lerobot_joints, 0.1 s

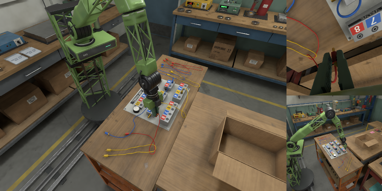R joints 0 51 108 -5 5 2, 894 -3 146, 27 -1 -96, -5 100 -2, 13. Torso joints 816. Base. Camera 1244 -409 883, -51 45 -73, 66 75 0
{"j1.pos": 0.1, "j2.pos": 51.0, "j3.pos": 108.5, "j4.pos": -5.2, "j5.pos": 5.1, "j6.pos": 2.3, "grip.pos": 12, "t1.pos": 815.6, "forward.pos": 0.0, "left.pos": 0.0, "turn_left.pos": 0.0}

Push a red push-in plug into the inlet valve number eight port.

{"j1.pos": -2.3, "j2.pos": 52.1, "j3.pos": 111.2, "j4.pos": -4.3, "j5.pos": -7.5, "j6.pos": 1.6, "grip.pos": 0, "t1.pos": 815.6, "forward.pos": 0.0, "left.pos": 0.1, "turn_left.pos": 0.0}
